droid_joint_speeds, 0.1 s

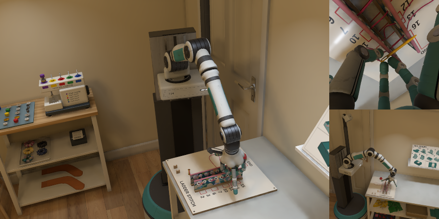R joints -12 58 76 11 58 -92, 628 165 71, -23 11 -97, -11 98 14, 15, tips 0 -15 146, 112 -36 130, 9 12 147, -9 12 146, -113 -36 129. Torso joints 738. Base. Camera 1838 -166 1095, -88 4 -48, 9 99 -9

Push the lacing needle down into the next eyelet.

[0.00, 0.00, 0.00, 0.00, 0.00, 0.00, 0.94, 0.000, 0.036, 0.000, 0.000, 0.000, 0.000, -0.019, -0.029, 0.000, 0.020, -0.032, 0.000, 0.000, 0.000, 0.000, 0.000, 0.000, 0.000, 0.00]
